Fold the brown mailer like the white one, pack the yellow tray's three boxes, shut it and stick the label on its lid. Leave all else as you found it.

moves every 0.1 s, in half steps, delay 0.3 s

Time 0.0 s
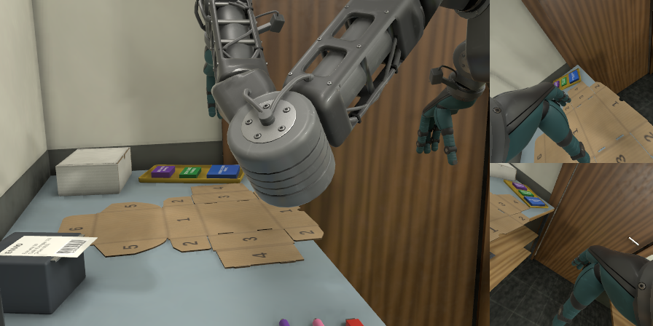C512 R594552513500600500485500599096t515488623i521606624m504606625r487607622e663554450 L492530495500600500516499401096t515512623i521394624m504394625r487393622e509526395

hold
B501500502
B502500508
B505500515
B508500524
B510500532
B512500539
B515499546
B518498552
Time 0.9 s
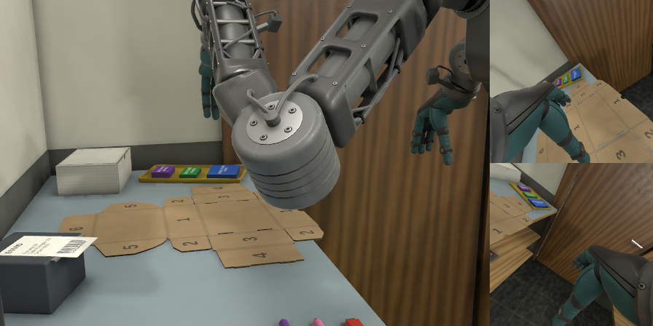C512 R591552514500600500481500598096t515488623i521606624m504606625r487607622e662554454 L490530492500600500520499402096t515512623i521394624m504394625r487393622e510526393

B521498559
B523497564
B525494570
B527493574
B528492578
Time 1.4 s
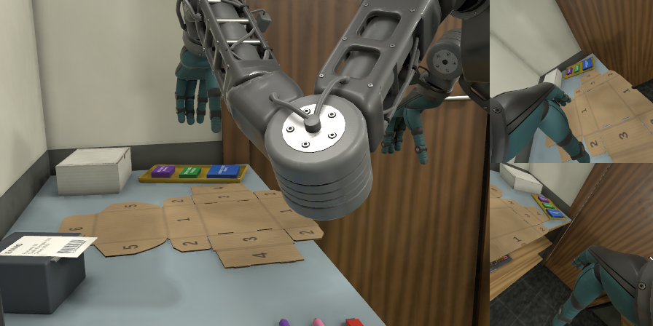C512 R579552516500600500466500594096t515488623i521606624m504606625r487607622e657554469 L482530479501600500535500406096t515512623i521394624m504394625r487393622e519526383

B529489581
B529486583
B530484585
B530483586
B528481586
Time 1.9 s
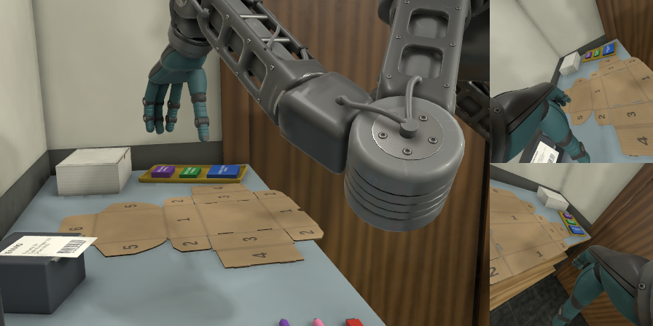C512 R556552517500600500440500580096t515488623i521606624m504606625r487607622e647554494 L475530453500600500561500421096t515512623i521394624m504394625r487393622e537526373

B526479585
B524478584
B522477582
B520477579
B518478575
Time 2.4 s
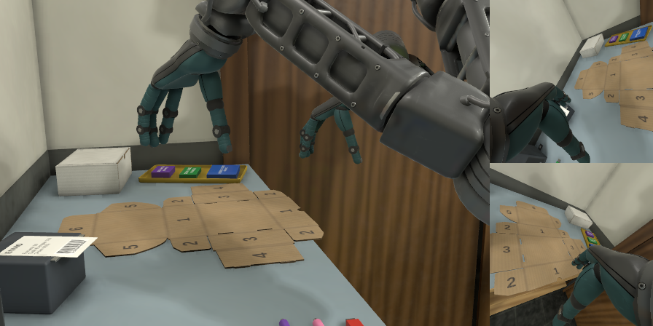C512 R540552514500600500418500557096t515488623i521606624m504606625r487607622e633554520 L482530428500600500582500443096t515512623i521394624m504394625r487393622e566526371

B515478571
B512479566
B510481561
B508483555
B506485548
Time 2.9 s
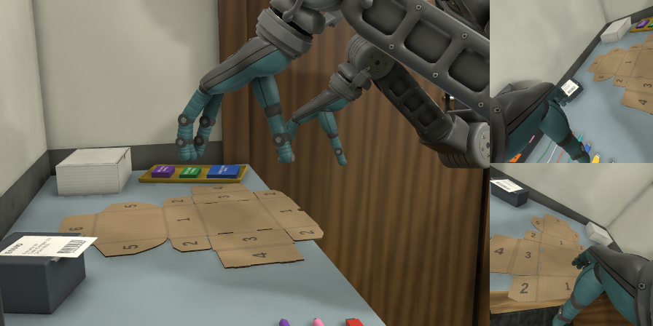C512 R530552508500600500405500532096t515488623i521606624m504606625r487607622e618554540 L499530410500600500595500469096t515512623i521394624m504394625r487393622e596526378

B505487541
B504490534
B502492527
B501494519
B501497511
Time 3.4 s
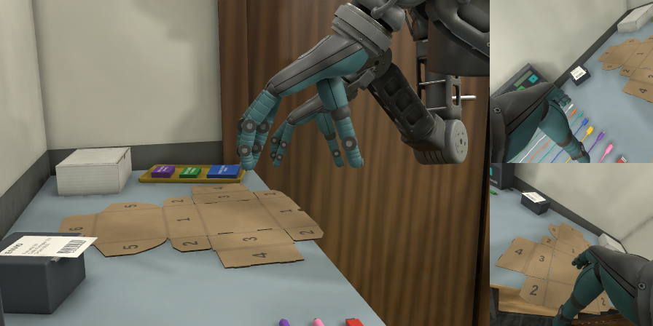C512 R528552502500600500401500513096t515488623i521606624m504606625r487607622e607554551 L516530400500600500599500488096t515512623i521394624m504394625r487393622e617526387

hold
hold
hold
hold
hold
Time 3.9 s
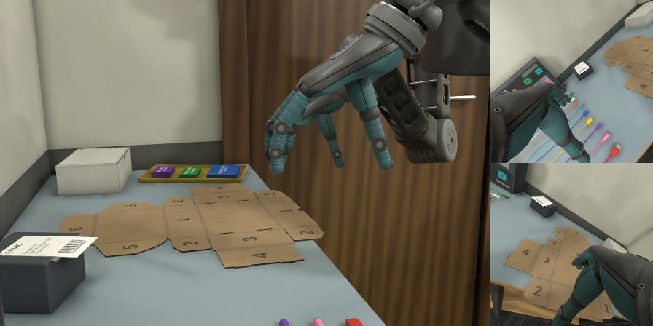C512 R527552500500600500400500507096t515488623i521606624m504606625r487607622e604554553 L522530397500600500600500494096t515512623i521394624m504394625r487393622e624526391

hold
hold
hold
Li499500500m500513500r500505501
Li496500500m500539491r500528499
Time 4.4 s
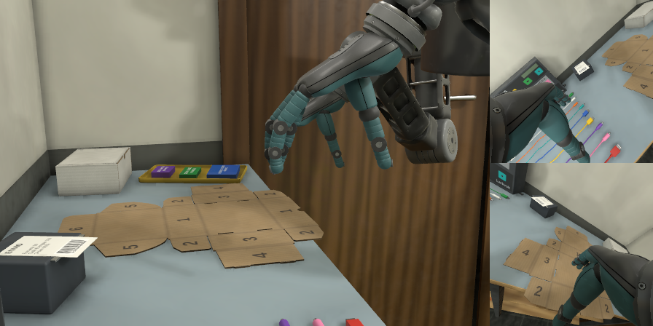C512 R527552500500600500400500507096t515488623i521606624m504606625r487607622e604554553 L522530397501600500600499494096t515512623i521394624m504394625r487393622e623526391

Li495500500m501556468r501560478
Li496500500m502545454r502558452
Lm502521461r505532448
Lr502507472
Lr500501492
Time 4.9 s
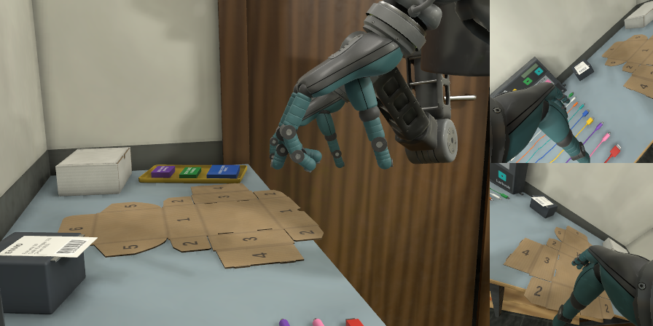C512 R527552500500600500400500507096t515488623i521606624m504606625r487607622e604554553 L522530397501600500600499494077t515512623i517395624m505445604r486443610e623526391

Lr500500496
R489504512500498500500e486504516 L498508514500504500500t500491501i499510501r500499496
R467514543502494498500e451510557 L490526548500516500500t500489501
R445522572505490495500e433510584 L483540581500528500500t500496501i500508501
R433522586505488495500e448504578 L479546596500532500500t500488502i501514502m500500498r500500498
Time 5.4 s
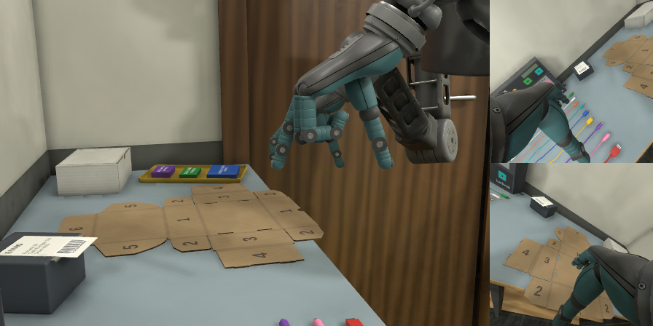C512 R527552500500600500400500507096t515488623i521606624m504606625r487607622e604554553 L522530397501600500600500494071t515512623i516395624m506456575r490461568e624526391

R434524581505488495500e470498561 L480548593500532498500t500498500i500500501m500500499r499500500
R440526579503490496500e461494574 L484548589498532498500i500497499r500500501
R438526581503490496500e445484600 L482546589500532500500m500500501r500500501
R435522585505488495500e450480595 L480546593500532500500
R436522583505488495500e469480569 L480546593500532500500i500499500
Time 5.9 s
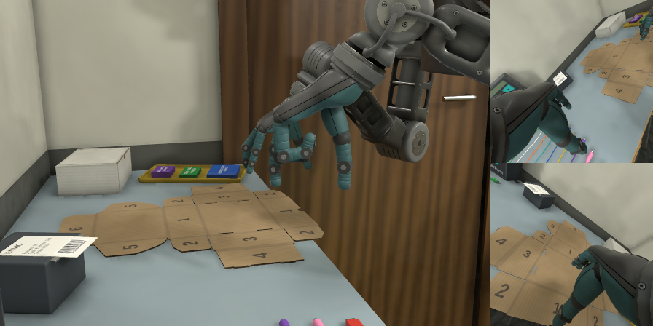C512 R513558518504600504400504497096t515488623i521606624m504606625r487607622e592556569 L518541418502600500595498469051t515499625i515409627m506456574r490460565e621525389

R440526577503488496500e481484551 L482546589500532500500
R438526577503490496500 L482546589500530500500e430510493
R436524581506490497500 L480546591500530500500e428520504
R436522583506488497500 L480546593502532500500e427530516
R438524581503488496500 L482548591502532500500e429538530
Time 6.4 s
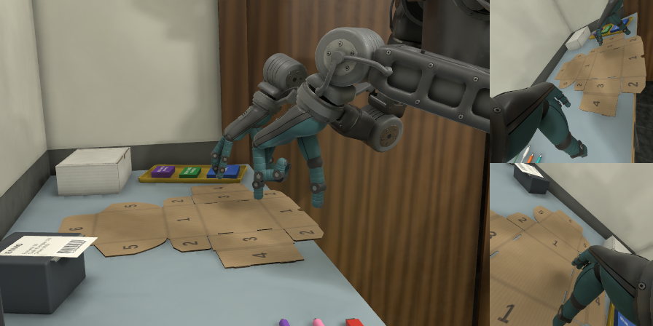C512 R497564539507599508401508487096t515488623i521606624m504606625r487607622e582551590 L513553442502600498582498443056t515501624i515405625m506456574r490460566e608523383

R438524579503488496500 L482548593500532500500e433544543
R438524579504488497500 L482546593500532500500e436544553
R449520569504492497500 L482546593500532498500e439544559
R473512538502496498500 L482548591500532498500
L484540577500526500500
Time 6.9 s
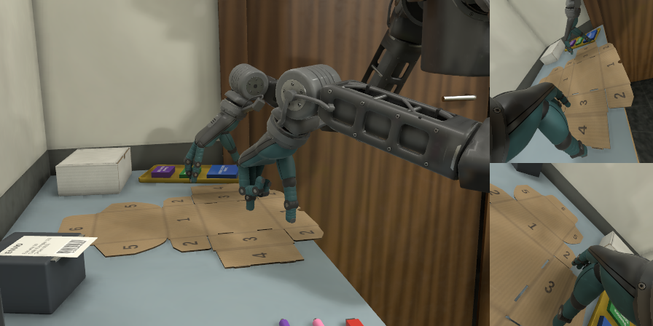C512 R480571560510599514404513476096t515488623i521606624m504606625r487607622e575546600 L508566467501600498562498422056t515501624i515405625m506456574r490460566e589532388

L493522541502514500500
R502500498 L500506512
hold
hold
hold
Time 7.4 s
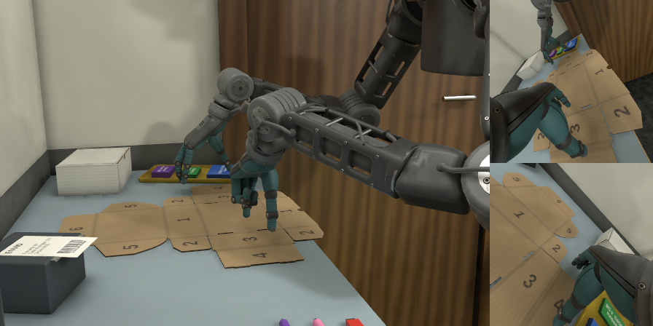C512 R475573568510598515405514474096t515488623i521606624m504606625r487607622e572543603 L505575485501600498544497410056t515501624i515405625m506456574r490460566e576540401

R503524496
R507544491
R508540485
R507520479
R508508471
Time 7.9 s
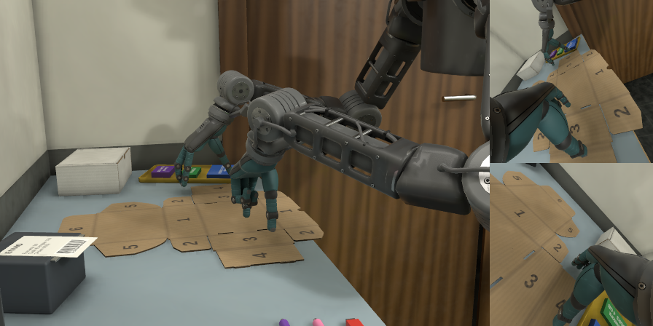C512 R475574567510598515405514474096t515488623i521606624m504606625r487607622e573544602 L505575485501600498544498410056t515501624i515405625m506456574r490460566e576540401

R513506460
R516506453
R516506453m502500500
R516506453500498498500
R516500455t500505501i500495501m502493500r500494500
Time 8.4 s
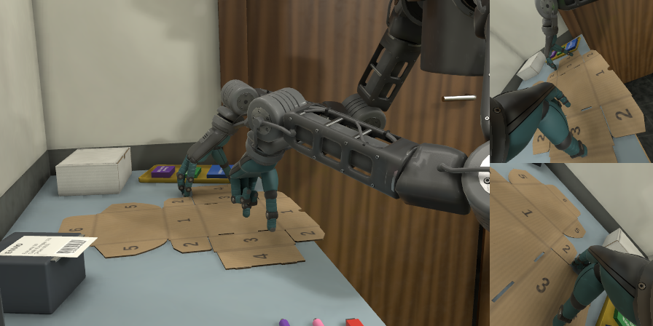C512 R477579560509598515404513474096t515488623i521606624m503607625r487607622e575546599 L505575485501600498545498410056t515501624i515405625m506456574r490460566e576540401

R522476469498496500500t500511501i500488501m501487500r500488500
R530454480496494503500t500514501i500486501m500487501r500488500
R546456468491490509500m500494500r500494500
R563474441488486514500t500511501i500496501m500496501r500494500 L500504502
R574486423484484516500t500503500i500497500m500495500 L506522499
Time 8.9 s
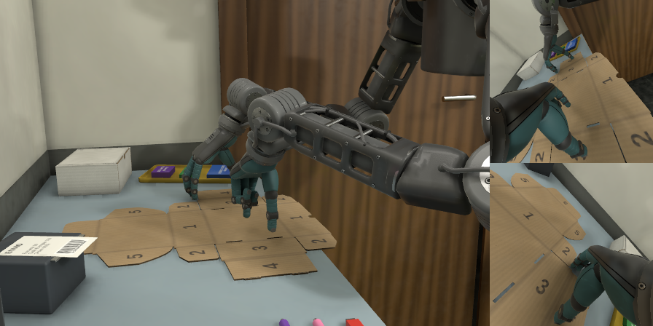C512 R482576550508599514405512473085t515496624i521596626m504597625r488598622e575547595 L505575484501600498545497411056t515501624i515405625m506456574r490460566e576540401

R576488421484484516500t500511500i500494500m500497500r500496500 L508540499
R574488423484482516500t501523497i500487499m500494499 L504542501
R575488425484482518500t500502500i501500500m500498500 L500530500
R575490427482482519500t500489500i501505500 L500514500
R578492433482484519500 L502514498
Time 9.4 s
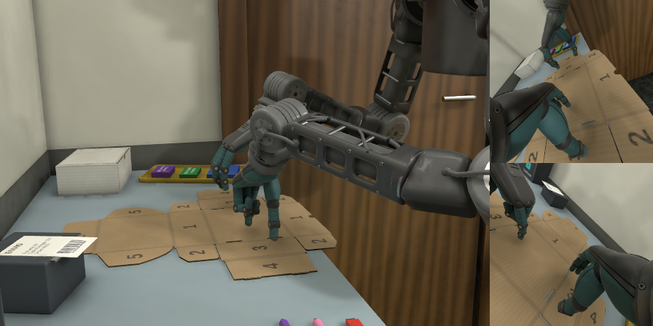C512 R498570534494600503408495460062t515511625i520586626m504589625r488590622e588550597 L506580485502600498544497410056t515501624i515405625m506456574r490460566e577541402

R575496454483488522500m500501500 Li499498500
R570502477481492527500
R564508495480496529500
R560508508478500531500
R558508512478500533500 Li499497499
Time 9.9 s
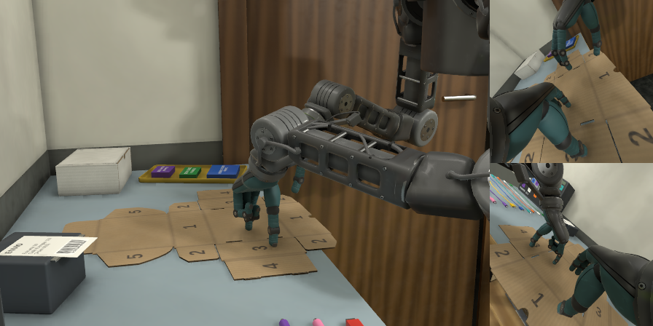C512 R517567517475596486418471451068t515506625i521588626m504588625r488589622e607550598 L505581485500600500544500410055t515501624i516406626m506456574r490460566e579541401

R554508513480500531500
R536508509489500520500
Li499496500
hold
hold
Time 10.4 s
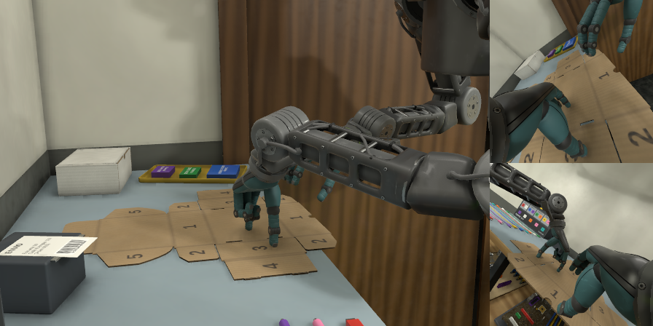C512 R530569518452583471429444457068t515505624i521588626m504588625r488589622e637539604 L506581485500600500544500410055t515501624i515406625m506456574r490460566e579541401

R493528507 L500516500
R481554511 L500520500
R469552508 Li499496499
R462534505
R462510501 Li499495498
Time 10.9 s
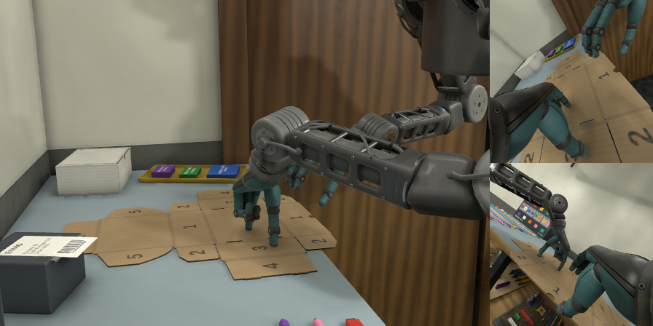C512 R530573519450581470431441458068t515505624i521588626m504588625r488589622e640538602 L506581485500600501544501410055t515501624i515406626m506456574r490460566e579541401

R466490499 L502520498
R473474498505500493500 Li499494498
R477468497510502485500t499504500 Li499495499
R477468495513502476500 Lt500501500
R477472491516500472500t499508501
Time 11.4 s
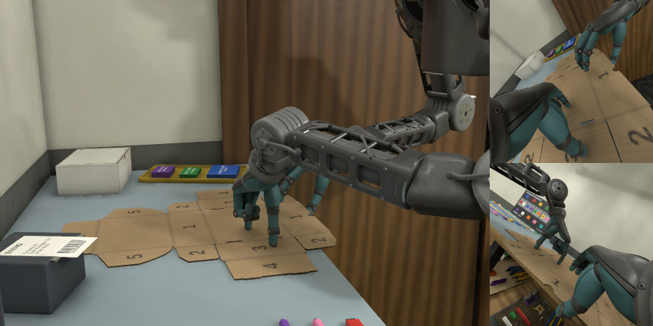C512 R522578520450581470430442458072t516501624i521588626m504588625r488589622e632543602 L505582485500600500544500410055t515501624i514405625m506456574r490460566e579541401

R475476491518498471500t499509501 Li501497500
R472478490520498469500t500511501 Lt500503500
R470482490520500469500t500512501 Li502498501
R468484490520500469500t500513501 Li503498501
R466492490518500469500t501514500 Lt499503500
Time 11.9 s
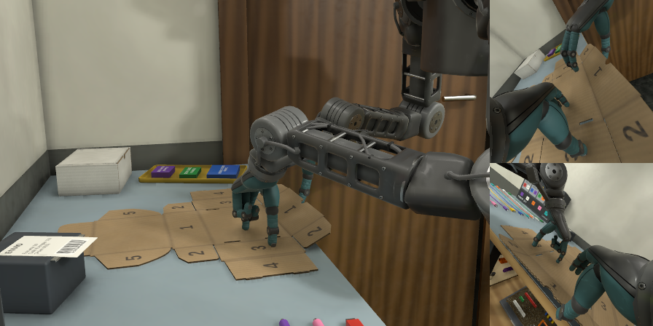C512 R517572518470594482420465452074t514499624i521588626m504588625r488589622e614547605 L505582485500600499545499411056t515500624i513403624m506456574r490460566e578541402

R466498488518500469500t501515500 Lt499501500i503500501
R466518490518500471500t501514500 Lt500493501i503508502m500500499r500500499
R471536492515500476500 Lt500484501i502517502m500500497r500500497
R481544496510500483500 Lt501474500i503527501
R492542499507500489500t499506501 Lt501470499i503531500m500500497r500500497
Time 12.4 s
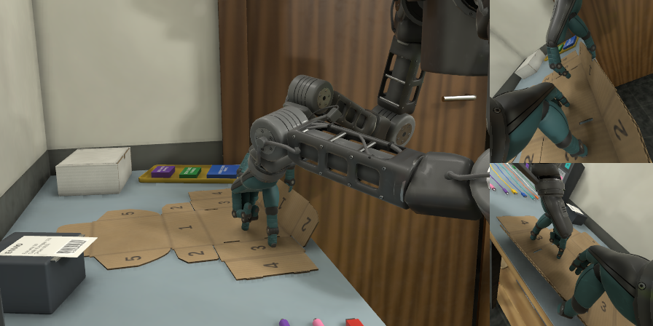C512 R510571516498600498414497449067t515507624i521588626m504588625r488589622e591551595 L505582485500600499545500411057t515501625i513402626m506456574r490460566e579541402

R500538500t499503501 Lt501476499i503526500m500500497r500500497
R504532499t499500501 L507520495t500487498i502518499
R506528501t499499500 L509506493t500502500i502508500m500500499r500500499
Rt500498500i499502500 L509490489t499519501i501494500m500500503r500500503
Rt500498500 L493472481t499528500i500483499m500500505r500500505
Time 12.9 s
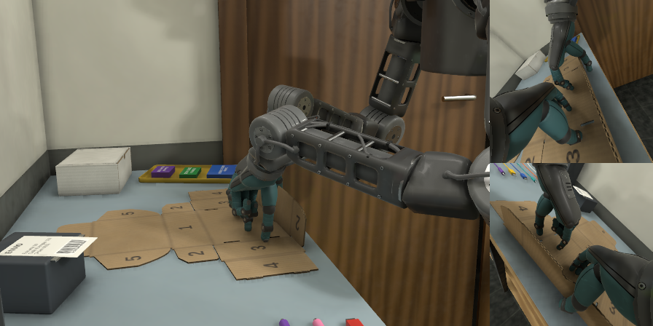C512 R506579516508600505414509449060t515512625i521587626m504588625r488589622e584552589 L504581486500600500545500411025t516477625i514417627m506456570r490460561e578541402

Rt500498500i500503500m500502501 L471460478t500518498i499488497
Rt500498500i500503500m501502501 L462472471500506502500t501500493i500504490
Rt500498500i500504500m501503501 L463494469504512501500t500490488i500510489
Ri500505500 L465506466506514501500t500488488i500509491
Rm501504501 L463506467506514503500t500491498i501508499m500500499r500500499
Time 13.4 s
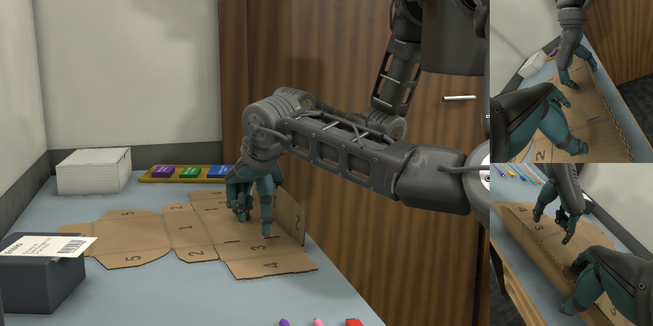C512 R506579515506600503414507449064t515507625i521586625m504587625r488589622e585552589 L501575482501600498544498410052t515499624i515408625m506456574r490460566e576540400

Ri500505500 L463506467506516503500t500499497i501502494m500500501r500500501
L463506467506516501500t500496496i501502499m500501500r500501500
Ri500506500 L463506467508514501500t500488493i501509498m500500498r500500498
Rm501504501 L465508468508514503500t500500499i500501499m500500499r500500499
L468510470506514503500t500496501i500506497m500500498r500499498
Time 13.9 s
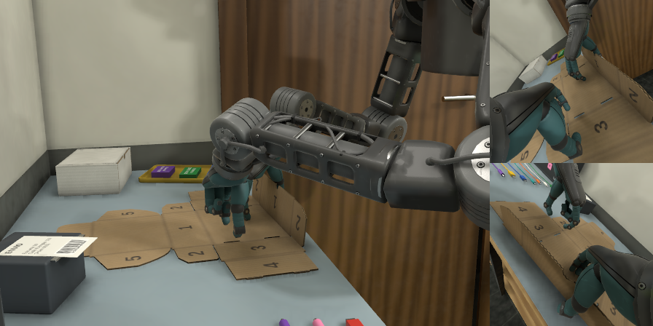C512 R506579515506600503414507449067t515505624i521587625m504587625r488589622e585552589 L492577474499600504532504405031t516485613i516422613m506456574r490460566e571536398

L470512472504514501500t500506501i499494500m500500501r500500501
Ri500507501m501504502 L479516481504508501500t500497498i500502499m500500499r500500499
Ri500507500m501505502 L489520491t500504500i500496500m500500501r500500502
L497524496t500498499i500503498m500500499r500500499
Ri500508499 L500522498498500500500t501494499i501506497m500500497r500500497
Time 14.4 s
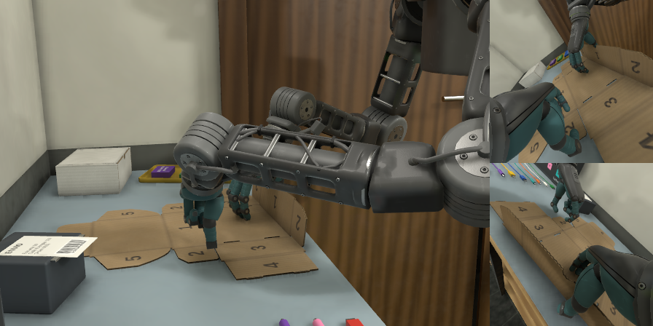C512 R506579516506600503414507449067t515505624i521587625m504588625r488589622e585552589 L483579466498599510519510402026t515481611i516425612m506457573r490460565e566535399

Rm500504501 L500522498t501494499i501506498r500500497
L500520500t500506499i499493500m500500503r500500503
L502512500i499490500
Lt499510500r500500503
Rt500502500 Lt499508501
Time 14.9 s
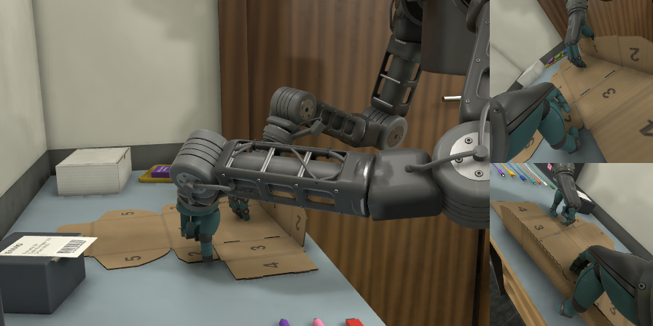C512 R506579515505600503414506449069t515505624i521589625m504589625r488589622e585552589 L482585466498599510519510402018t516476609i517430609m506456570r490460562e565536400

Lt499508501
L501504496
Ri500505500m499504502 L501484494500496500500t500502500
L501472492500492500500t501501500
L501484492t501498500
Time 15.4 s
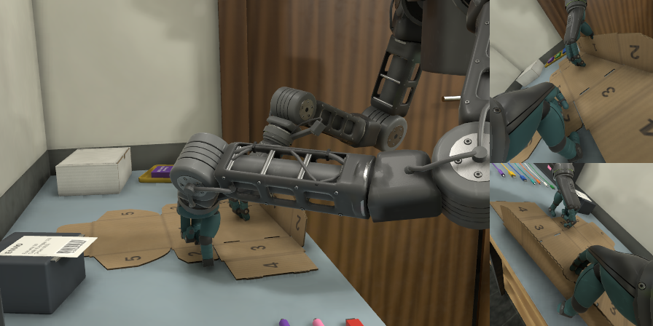C512 R506579515505600503414506449068t515506624i521589625m504589625r488589622e585552589 L482586466498599510519510402033t515486608i516420609m506456574r490460566e565536401

L499506496502496500500
L500520498
Rt499501500 L500522500
Ri501504500
L502504500
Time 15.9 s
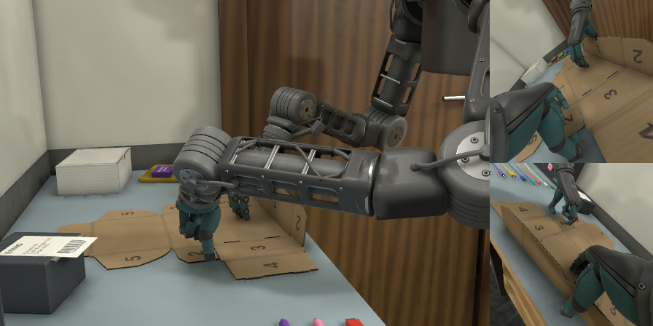C512 R506579515505600503414506449068t515506624i520589626m504588625r488589622e585552589 L482584465497599510523511403033t516486608i516420609m506456574r490460566e566536399

Ri501504499
Rt500501500
R506526503505500489500
R504522503508500483500t500501500 L501502506
R503518504509500477500e466496486 L499504510
R504520503507500479500i500499500m500505502 L498504514
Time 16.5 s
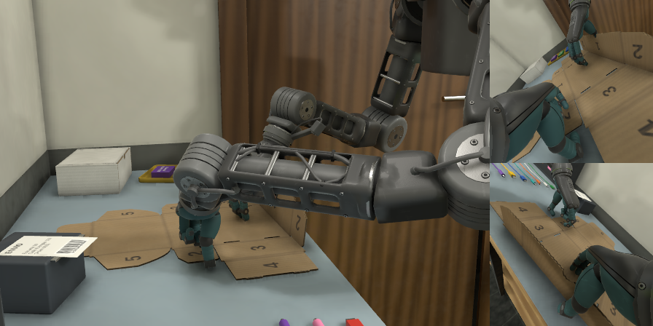C512 R506579515505600503414506449069t515505624i521591625m504588625r488589622e585552589 L482586465497599510524511403032t516486608i516420609m506456574r490460566e567536400

L498504516t499500501
Ri500499500
Ri500498501m500506502 L503502506
Rm500507502 L503492506
Ri500497501 L501478508
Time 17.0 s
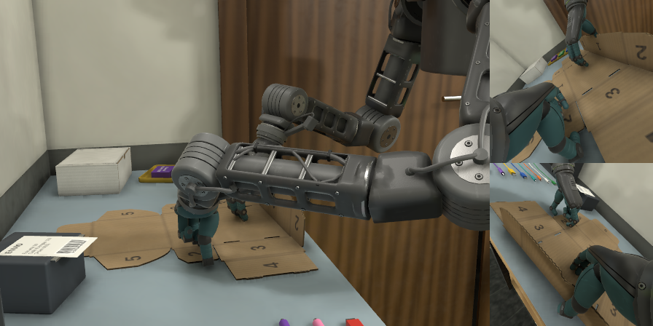C512 R505579515513599505415513449069t515505624i521591625m504587625r488589622e580551588 L481586467497599510524511403032t516486608i516420609m506456574r490460566e566537401

Rt500501501 L500462514500500500500t500498500
R509524505i500496501 L497450525t500498499
Rm500508502 L492446543
Ri500495500 L488450562t500496498
Rt500503500i500498500m501501500r500494500 L487472580t500495498
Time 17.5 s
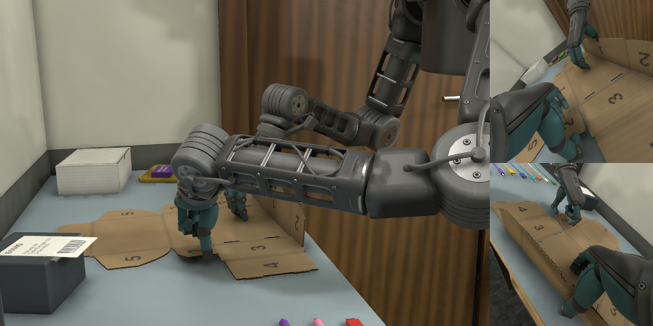C512 R505578515513599505415513449069t515505624i521591625m504587625r488589622e580551588 L481582468497599510524510403034t515488610i516420609m506456574r490460566e565536401

Rt501508500i500496500m501498500 L486502591
Rt501513500i500493501m501497500 L489540586t499496500
Rt501508500i500495501m500498500 L491568570t498500501
Rt500505500i499493500m500496500r500496500 L496574545t499506502
Rt499500500i499494500 L495548535t500503501
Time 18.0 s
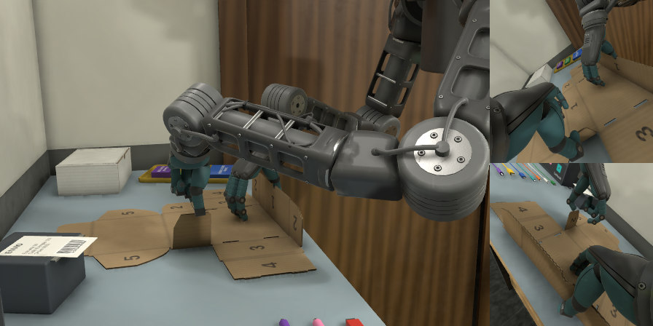C512 R505579515513599505415513449066t515507625i521589625m504585625r488585622e580551588 L476569482496599509524510403029t517483606i516420609m506456574r490460566e556536407

Rt500498500i500494500 Lt500503501
Rt500497500i500495501 L504498499t500502501
Rt500497500m500501500 L513462480t500502501
Ri500495501 L523438463
Rt500499500 L533430445e524488450
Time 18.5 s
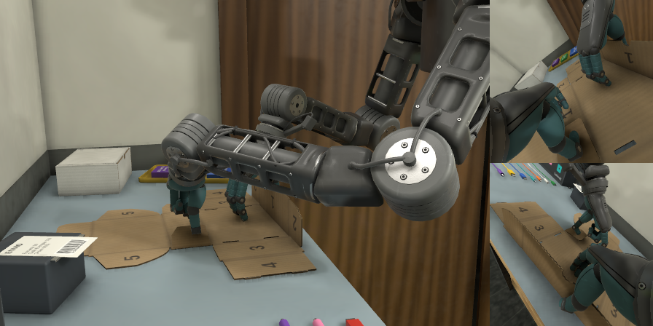C512 R505579515513599504415514449058t515513625i521590625m504582625r488580622e580551588 L474582494497599510523510403031t515484608i516420609m506456574r490460566e553540417

Ri500496500 L544434438500500498500
L560446439497500496500t501499499
L573458444495500495500
Rt499500500 L584470450493502491500
L591478456492502489500
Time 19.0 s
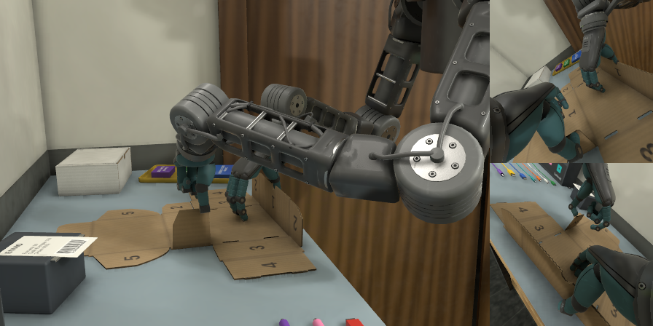C512 R505579515513599504415514449063t515509624i521590625m504582625r488580622e580551588 L479570486497599510524511403033t515486609i516420609m506456574r490460566e558537407

L591482459490500489500
L588484462490500489500
L555490476
L523498491
hold
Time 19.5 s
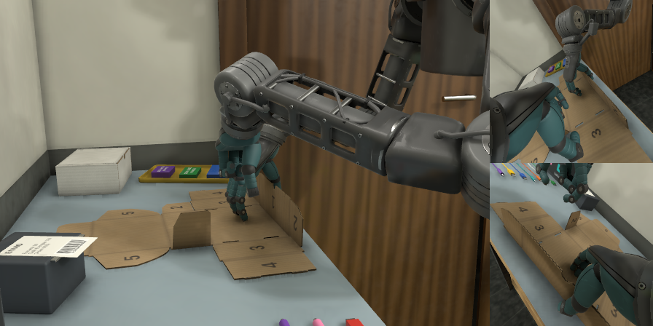C512 R505579515513599505415514449064t515508624i521591624m504582625r488580622e580551588 L502559471504600504524503403032t516486608i516420609m506456574r490460566e571530391

L500502502
hold
Lt500502504i500497505m500500504r500500501
Lt503509511i501489513m499499520r500502513
Lt501517515i502480515m498471544r499493537
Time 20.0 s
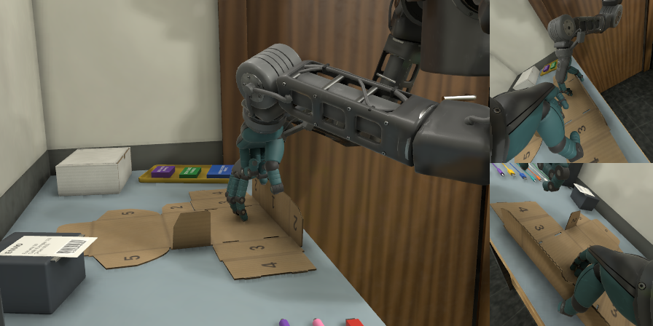C512 R505579515513599505415514449064t515508624i521591624m504582625r488580622e580551588 L509558467506600502524500403032t516486608i516420609m506456574r490460566e576527386

Lt497521511i504482510m498445544r497456553
Lt499516504i505488502m499448526r498439540
Lt499509499m500465506r499449515
Lt500504499m500484500r500477500
Lr500487498
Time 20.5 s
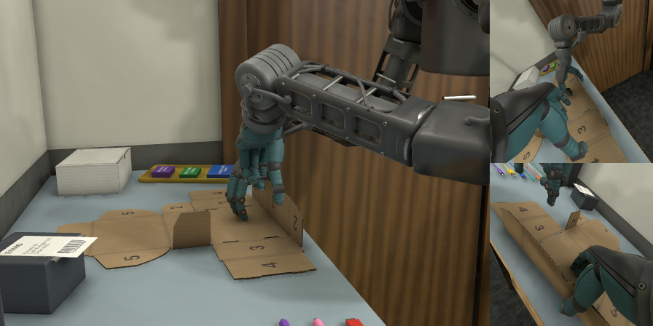C512 R505579515513599505415514449064t515508624i521591624m504582625r488580622e580551588 L509558468507600502524500403073t517503624i518399625m504430620r489450607e575527386

hold
L510502499t500494501i500505501m500504499r500501499
R511524507 L548506496501500496500r500504500
R511526507 L590510492501500494500t500494501i500505501m500504500r500504500
L612514491501500492500t500496501m500501500r500503500e579464459
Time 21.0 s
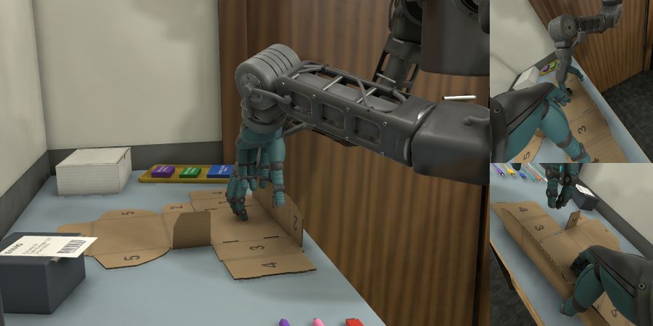C512 R505579515513599505415514449064t515508624i521591624m504582625r488580622e580551588 L509558468506600502524500403096t515512623i521395624m504394626r488394622e575527386

L610516491501500492500t500491502i500504501m500502501r500505500e580462465
L584530495501502494500t500497500i500503500m500505500
L554544499501502496500t500498500i500501500m500501500r500504500
R511526507 L520554501t500493500i500503500m500502500
L492552503t499498499i500503499m500505500r500505500
